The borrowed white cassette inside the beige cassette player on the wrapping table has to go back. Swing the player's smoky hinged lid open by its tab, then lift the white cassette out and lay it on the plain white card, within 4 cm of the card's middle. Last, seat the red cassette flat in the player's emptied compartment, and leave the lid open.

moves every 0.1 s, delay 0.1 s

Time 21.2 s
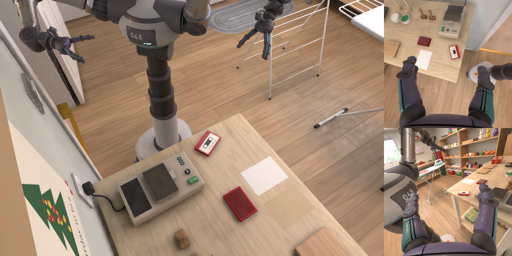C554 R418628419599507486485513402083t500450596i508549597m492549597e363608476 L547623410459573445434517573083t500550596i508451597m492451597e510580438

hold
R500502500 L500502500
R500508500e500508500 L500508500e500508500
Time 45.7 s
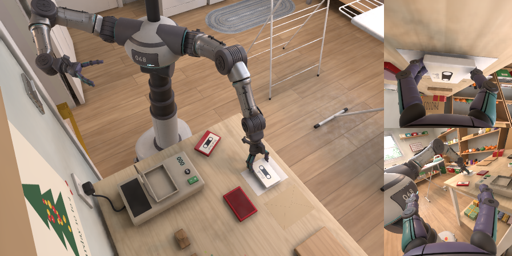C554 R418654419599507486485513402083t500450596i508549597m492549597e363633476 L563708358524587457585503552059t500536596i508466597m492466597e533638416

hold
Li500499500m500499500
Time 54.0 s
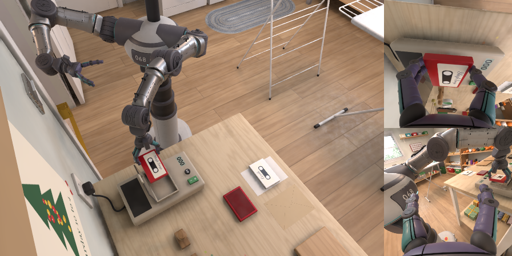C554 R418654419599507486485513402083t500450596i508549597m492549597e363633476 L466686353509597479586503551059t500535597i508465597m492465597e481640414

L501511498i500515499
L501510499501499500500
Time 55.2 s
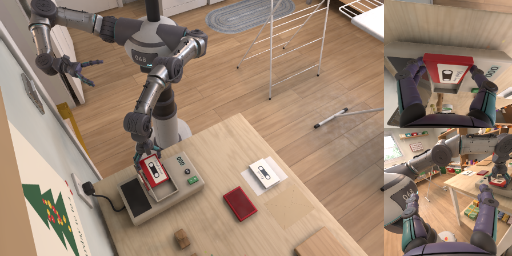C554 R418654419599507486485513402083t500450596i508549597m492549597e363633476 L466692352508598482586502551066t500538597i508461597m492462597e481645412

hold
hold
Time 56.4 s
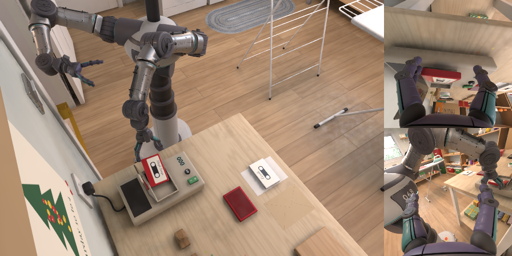C554 R418654419599507486485513402083t500450596i508549597m492549597e363633476 L468693363519591463585504552075t500544597i508458597m492456597e473627426

L516503495499500499500e511498493
L512503488e512503488
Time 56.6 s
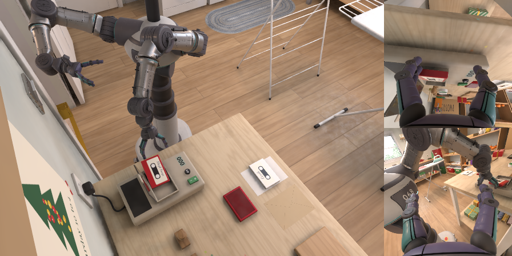C554 R418654419599507486485513402083t500450596i508549597m492549597e363633476 L472693363520590461585504552074t500544597i508458597m492458597e476626425

L509503486e513506486
L509502486e512507487
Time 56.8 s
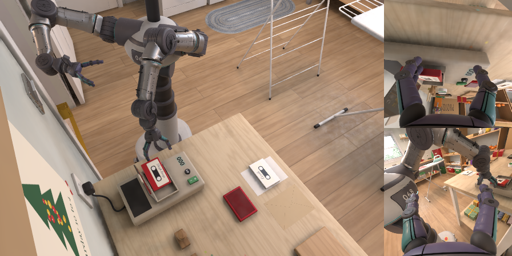C554 R418654419599507486485513402083t500450596i508549597m492549597e363633476 L474694360520590461585503552074t500544597i508458597m492458597e478627422

L507502489e509507490
L505502492
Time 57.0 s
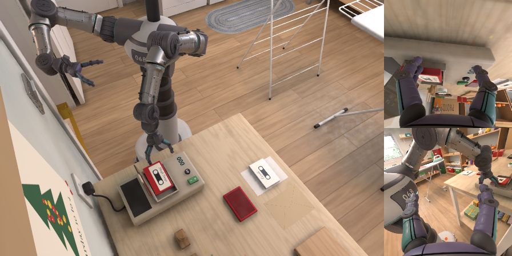C554 R418654419599507486485513402083t500450596i508549597m492549597e363633476 L476695357520590461585503552074t500544597i508458597m492458597e481628420

L504501494
L503500495
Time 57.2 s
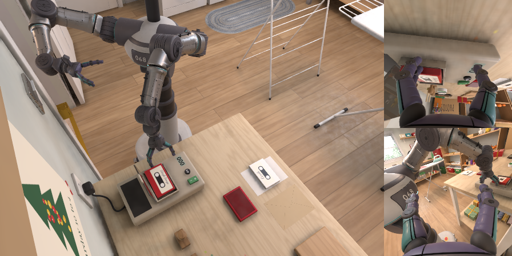C554 R418654419599507486485513402083t500450596i508549597m492549597e363633476 L477695356520590461585503552074t500544597i508458597m492458597e481629419

hold
hold
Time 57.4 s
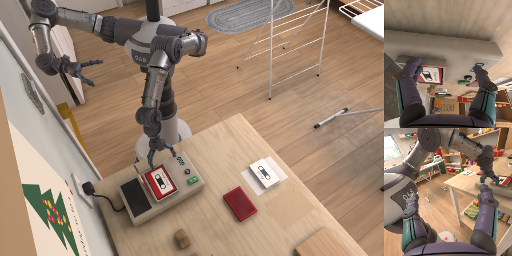C554 R418654419599507486485513402083t500450596i508549597m492549597e363633476 L477695355520590461585503552074t500544597i508458597m492458597e482630418

L500498502i500499500m500499500
L502489509499499501500t500504500i500495500m500495500
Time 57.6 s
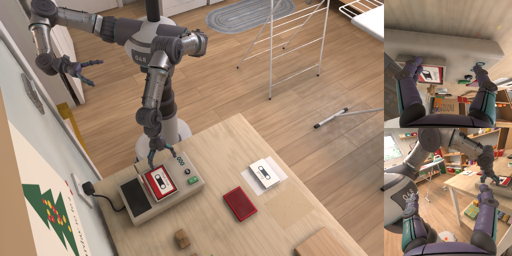C554 R418654419599507486485513402083t500450596i508549597m492549597e363633476 L477695355520590461585503552074t500544597i508458597m492458597e482629419

L504478517498498502500t500506500i500493500m500493500
L505470523497495504500
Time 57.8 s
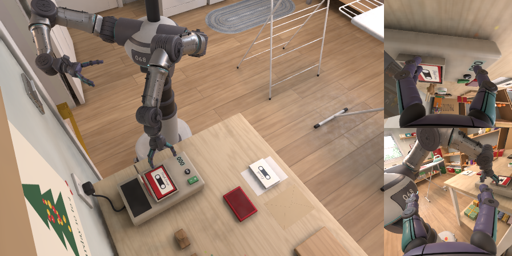C554 R418654418599507486485514402083t500450596i508549597m492549597e363633476 L478692357520590460585505553079t500546597i508455597m492455597e482624422

L505466526495491506500
L504465527494488508500
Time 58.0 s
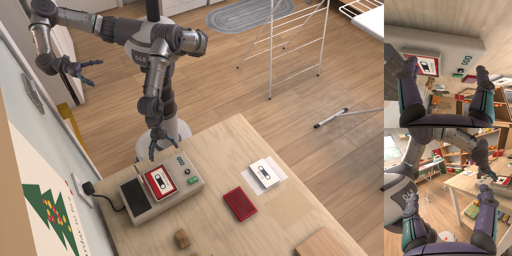C554 R418654419599507486485513402083t500450596i508549597m492549597e363633476 L479685362519589459582509557083t500550596i508451597m492451597e482617429

L504464528493487510500
L504468525494489509500
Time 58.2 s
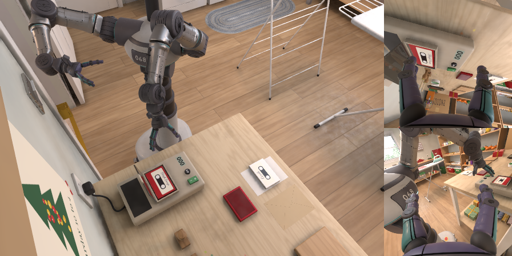C554 R418654419599507486485513402083t500450596i508549597m492549597e363633476 L479677368517588456575517563083t500550596i508451597m492451597e483611437

L503474520495491507500e508483527
L502486511e507490515
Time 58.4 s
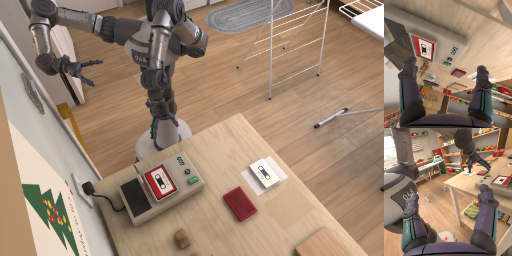C554 R418654419599507486485513402083t500450596i508549597m492549597e363633476 L480671373515587453569525568083t500550596i508451597m492451597e485607443

L501495504499498501500e503497504
hold
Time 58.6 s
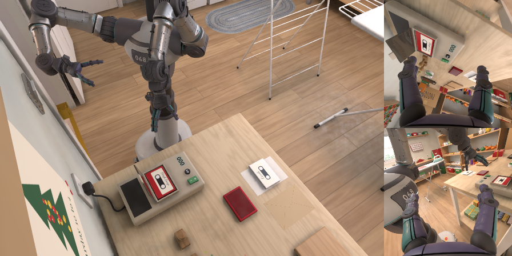C554 R418654419599507486485513402083t500450596i508549597m492549597e363633476 L480668375514586452567528569083t500550596i508451597m492451597e485606444

hold
hold
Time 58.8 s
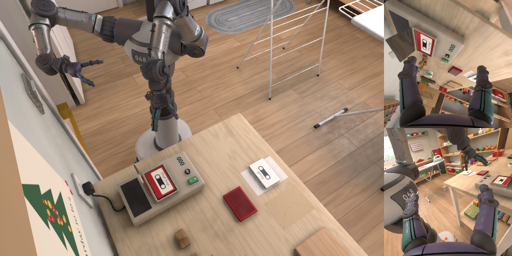C554 R418654419599507486485513402083t500450596i508549597m492549597e363633476 L480668375515586452566528570083t500550596i508451597m492451597e485606444

hold
hold
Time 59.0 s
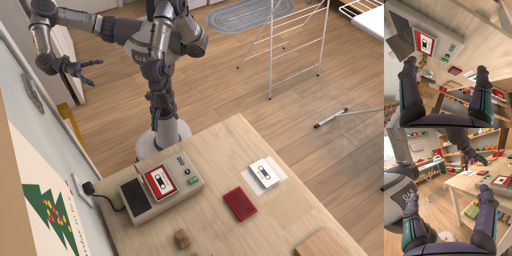C554 R418654419599507486485513402083t500450596i508549597m492549597e363633476 L480668375515586452566528570083t500550596i508451597m492451597e485606444

hold
hold
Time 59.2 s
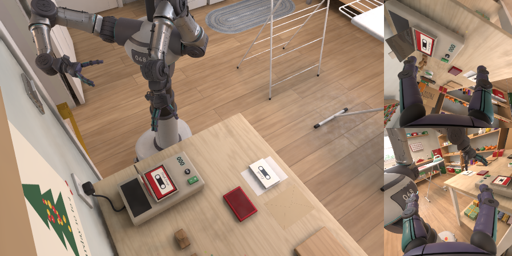C554 R418654419599507486485513402083t500450596i508549597m492549597e363633476 L480668375515586452566528570083t500550596i508451597m492451597e485606444

hold
hold
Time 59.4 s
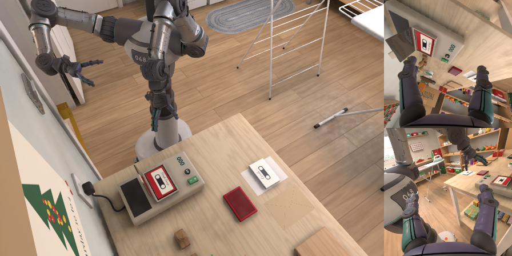C554 R418654419599507486485513402083t500450596i508549597m492549597e363633476 L480668375515586452566528570083t500550596i508451597m492451597e485606444

done
